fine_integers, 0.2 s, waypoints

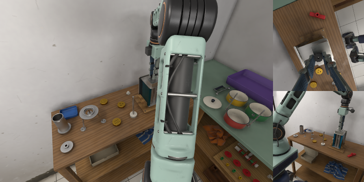R 500 -289 237, 1 0 -100, -99 12 -1, 25. Base. Camera -6 95 667, 66 -36 -66, -48 -88 0
50038,-28878,23674,-20858,23451,-92,2538,0,0,0

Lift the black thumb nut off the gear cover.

50127,-28926,23674,-25746,17927,-78,2148,2,2,0
